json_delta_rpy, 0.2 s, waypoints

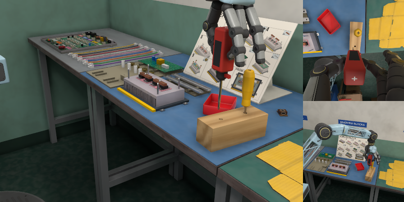R 559 -632 254, -2 -2 -100, -21 -98 2, 35, tips 0 -30 175, 30 94 177, 0 28 177, -30 94 176. Base. Camera -87 -1140 457, 58 71 -40, 78 -63 0

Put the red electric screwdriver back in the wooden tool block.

{"arm": {"position": {"x": -2.3, "y": -13.9, "z": -9.0}, "rotation": {"roll": -0.3, "pitch": 0.3, "yaw": -0.3}, "grip": 0.13, "thumb": {"thumb_x": 0.0, "thumb_y": 28.0, "thumb_z": -10.8}, "index": {"index_x": 0.0, "index_y": 0.4, "index_z": -0.3}, "middle": {"middle_x": 0.0, "middle_y": -43.7, "middle_z": -21.8}, "ring": {"ring_x": 0.0, "ring_y": 0.0, "ring_z": -0.1}}, "base": {"forward": -0.1, "left": 0.0, "turn_left": 0.0}}
